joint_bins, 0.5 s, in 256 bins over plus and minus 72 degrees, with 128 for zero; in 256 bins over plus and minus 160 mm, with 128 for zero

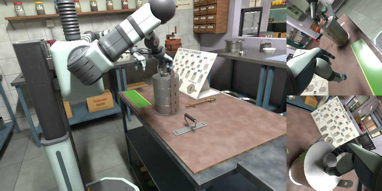R joints 123 16 73 113 62 10 -12, 472 7 1008, 0 0 -100, 94 35 0, 43, tips 12 11 104, 20 68 105, 5 67 105, -8 36 46. L joints 127 73 57 104 58 -32 -117, 440 307 973, -1 -1 -100, -38 93 0, 39, tips 13 -4 105, 12 -75 105, 5 -37 62, -8 -34 55. Torso joints 719. Base. Camera 32 -829 1268, 32 87 -37, 92 -37 -9

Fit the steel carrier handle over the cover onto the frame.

137 132 133 132 132 118 130 138 128 130 128 128 126 128 128 128 128 128 126 133 128 128 128 128 128 128 128 125 128 128 128 128 128 128 128 128 128 128 128 128 128 128 128 128
